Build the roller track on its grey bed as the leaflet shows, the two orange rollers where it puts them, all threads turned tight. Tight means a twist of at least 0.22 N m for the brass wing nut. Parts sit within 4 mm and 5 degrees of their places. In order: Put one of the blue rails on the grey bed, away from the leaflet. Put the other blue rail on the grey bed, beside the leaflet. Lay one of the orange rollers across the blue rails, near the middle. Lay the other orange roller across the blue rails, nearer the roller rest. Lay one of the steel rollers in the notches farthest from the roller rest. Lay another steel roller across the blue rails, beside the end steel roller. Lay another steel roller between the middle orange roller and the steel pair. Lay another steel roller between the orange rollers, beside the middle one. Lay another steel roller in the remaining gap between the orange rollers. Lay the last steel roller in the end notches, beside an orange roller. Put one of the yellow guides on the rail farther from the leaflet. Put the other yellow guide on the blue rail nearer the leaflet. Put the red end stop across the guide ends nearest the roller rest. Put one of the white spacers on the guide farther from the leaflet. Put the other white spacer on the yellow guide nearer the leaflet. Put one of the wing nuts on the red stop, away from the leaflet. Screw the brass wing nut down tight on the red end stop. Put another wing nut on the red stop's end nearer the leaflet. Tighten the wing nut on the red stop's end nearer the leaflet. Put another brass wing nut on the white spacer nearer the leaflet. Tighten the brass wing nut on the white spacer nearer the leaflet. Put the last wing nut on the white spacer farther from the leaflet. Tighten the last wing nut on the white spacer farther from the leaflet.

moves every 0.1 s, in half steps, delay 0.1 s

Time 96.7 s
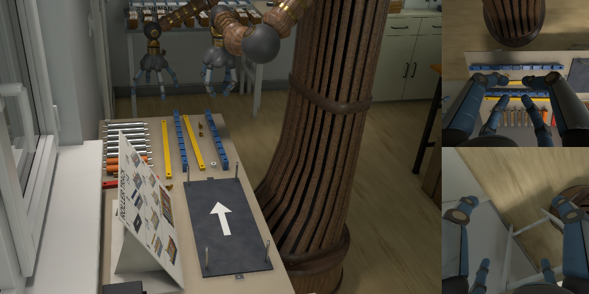C531 R429742778500600500544500410195t500390679i609500679m500609679r391500679e517620802 L503692667500600500582500442046t500533678i533500679m500467679r467500679e531611567

R503538500e496542498 L503538498e498540501
R504538499e496542498 L504540499e498542501
R503538498e496542498 L503540500e500542503
R502536499e496540498 L502538499e498540501
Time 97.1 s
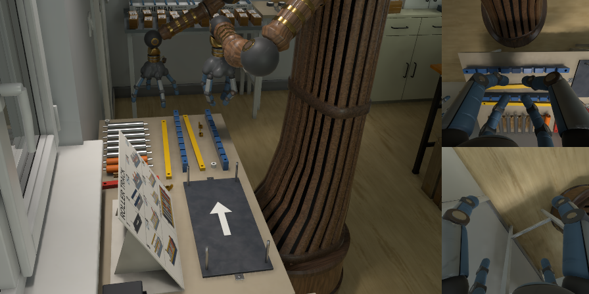C531 R429752778500600500544500410195t500390679i609500679m500609679r391500679e517629802 L504702667500600500582500442046t500533678i533500679m500467679r467500679e531620567

R502538499e495540496 L502538499e498540501
R502536499e496540498 L502538499e498538501
R502536499e496540498 L504538499e498540501
R503536500e496540498 L504538499e498540501
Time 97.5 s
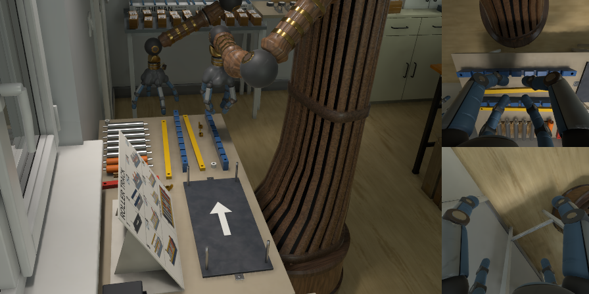C531 R428761778500600500544500410195t500390679i609500679m500609679r391500679e517640802 L503711667500600500582500442046t500533678i533500679m500467679r467500679e531631567

R503538500e496540498 L503538500e498540501
R502536499e496540498 L502536499e497538502
R502536499e496540498 L502538499e498538501
R502536499e496540498 L502538499e498540501
